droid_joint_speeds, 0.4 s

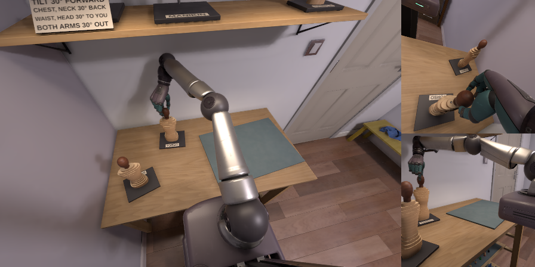R joints -1 71 57 26 -20 109 -113, 620 201 264, 1 0 -100, -79 61 -1, 23, tips 15 19 124, 15 71 125, 6 44 72, -10 40 64, -21 39 58. Torso joints 687. Base. Camera 18 139 806, 60 -13 -79, -21 -98 0

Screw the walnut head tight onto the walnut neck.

[0.68, -0.44, 0.06, 1.25, 0.25, -1.49, 1.35, 0.92, 0.000, 0.003, 0.000, 0.000, -0.003, 0.000, 0.000, 0.000, -0.007, 0.000, 0.000, -0.004, -0.001, 0.000, -0.004, -0.001, 0.000, 0.000, 0.000]
